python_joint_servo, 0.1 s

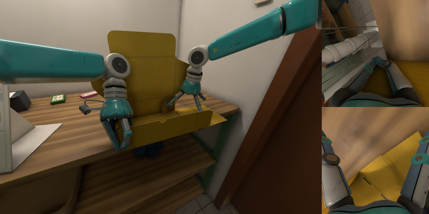R joints 79 49 -93 78 -91 58 37, 563 -261 875, 16 4 -99, -98 -15 -16, 126, tips 0 -104 100, 103 0 101, 0 104 100, -104 0 101. L joints 73 11 -72 56 97 -100 -88, 398 29 872, -51 6 -86, 74 55 -39, 17, tips 0 6 125, 2 0 126, 0 -25 118, -17 0 125. Torso joints 481. Base. Head -16 28. Camera 163 -24 1103, 85 -24 -46, -27 -96 0
right.servo_j([1.378, 0.864, -1.631, 1.362, -1.581, 1.013, 0.645])
right.gripper.move(0.126)
right.move_thumb(0.000, -0.104, 0.100)
right.move_index(0.103, 0.000, 0.101)
right.move_middle(0.000, 0.104, 0.100)
right.move_ring(-0.104, 0.000, 0.101)
left.servo_j([1.269, 0.186, -1.263, 0.984, 1.692, -1.749, -1.543])
left.gripper.move(0.017)
left.move_thumb(0.000, 0.006, 0.125)
left.move_index(0.002, 0.000, 0.126)
left.move_middle(0.000, -0.025, 0.118)
left.move_ring(-0.017, 0.000, 0.125)
torso.move(0.481)
base.move(0.000, 0.000, 0.000)
head.move(-0.276, 0.485)

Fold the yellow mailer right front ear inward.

right.servo_j([1.368, 0.892, -1.630, 1.371, -1.561, 1.030, 0.649])
right.move_thumb(0.000, -0.105, 0.099)
right.move_index(0.106, 0.000, 0.099)
right.move_middle(0.000, 0.105, 0.099)
right.move_ring(-0.108, 0.000, 0.095)
left.servo_j([1.259, 0.146, -1.278, 0.901, 1.697, -1.763, -1.583])
left.gripper.move(0.002)
left.move_thumb(0.000, -0.024, 0.103)
left.move_index(-0.036, 0.000, 0.094)
left.move_middle(0.000, -0.023, 0.118)
left.move_ring(-0.012, 0.000, 0.125)
